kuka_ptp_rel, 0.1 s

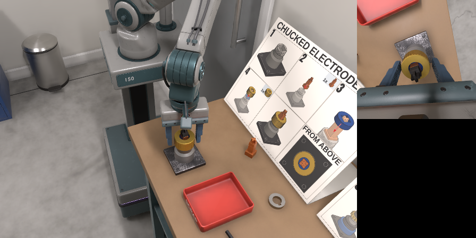R joints -41 50 -65 94 49 68 155, 600 -2 82, 1 0 -100, -19 -98 0, 64. Torso joints 530. Base. Camera 1122 -184 712, -67 22 -71, 31 95 -1

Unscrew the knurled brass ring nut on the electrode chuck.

PTP_REL {A1 -0.22, A2 0.22, A3 -0.57, A4 0.17, A5 0.43, A6 0.26, A7 3.47}
